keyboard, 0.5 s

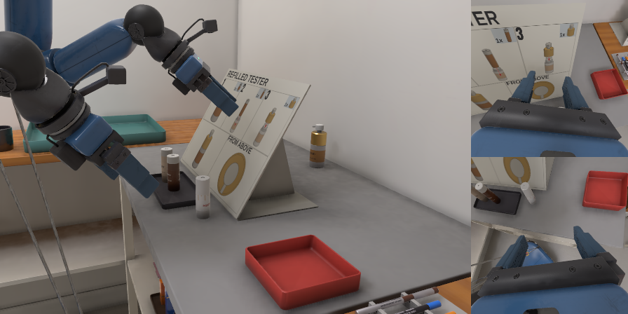R -158 207 578, 47 77 44, 68 0 -73, 92. L -11 133 824, 73 68 8, 7 5 -100, 56. Base. Camera 351, 0 29 96, 100 -2 0

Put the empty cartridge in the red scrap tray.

L> a62 f75 s56 k1 e13 j5 x5
